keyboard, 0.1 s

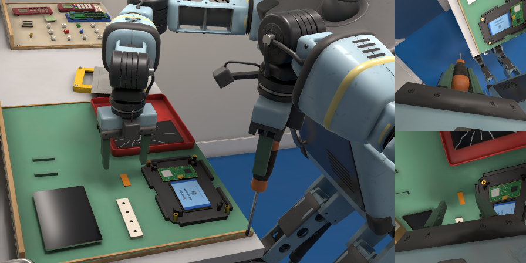R -71 649 930, 1 100 1, 93 -2 36, 68. L 162 460 695, 0 100 1, 33 -1 94, 29. Base. Camera 708, 7 52 85, 99 -13 0

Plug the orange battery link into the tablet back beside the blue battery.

R> f1 x40 L> x29
